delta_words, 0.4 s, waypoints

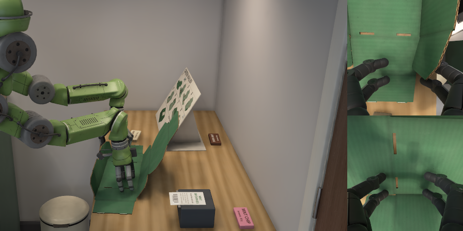R -137 843 1426, 17 99 1, -4 -1 100, 68, tips 18 -42 144, 18 42 144, -18 42 144, -18 -42 144. L -210 832 1681, 0 98 -18, -100 0 0, 56, tips 18 36 136, 18 -36 136, -18 -36 136, -18 36 136. Base. Camera 861, 2 37 93, 100 -4 0

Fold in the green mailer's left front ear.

R left 2 down 12 near 2 tipaway 0 close 2t500503501i500503502m500500500r500500500 L right 40 down 1 near 28 tipaway 0 close 1t500499500i500500500m500500500r500499500 B500500500
